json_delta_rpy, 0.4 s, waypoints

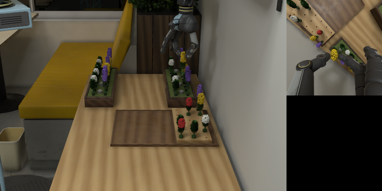R 759 -358 272, -1 0 -100, -24 97 0, 23, tips 0 -24 175, 30 98 175, 0 22 177, -30 95 176. Base. Camera -223 -1707 780, 46 80 -39, 87 -50 0

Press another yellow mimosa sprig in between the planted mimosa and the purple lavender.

{"arm": {"position": {"x": 90.1, "y": 104.2, "z": 12.5}, "rotation": {"roll": 0.2, "pitch": 0.2, "yaw": 4.6}, "grip": 0.05, "thumb": {"thumb_x": 0.0, "thumb_y": 8.0, "thumb_z": -2.3}, "index": {"index_x": 0.0, "index_y": 0.1, "index_z": -0.1}, "middle": {"middle_x": 0.0, "middle_y": -12.3, "middle_z": -4.1}, "ring": {"ring_x": 0.0, "ring_y": -0.3, "ring_z": 0.1}}}
